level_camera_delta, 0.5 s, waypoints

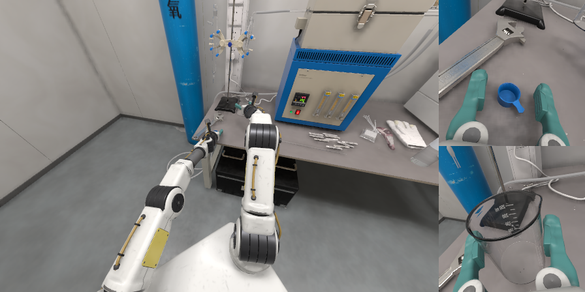R 142 433 790, -21 18 96, 98 0 22, 70. L -24 533 670, 18 30 94, 98 0 -19, 56. Camera 557, 0 70 71, 100 0 0

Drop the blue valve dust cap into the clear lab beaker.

R500500500500500500491 L500501502497503501500
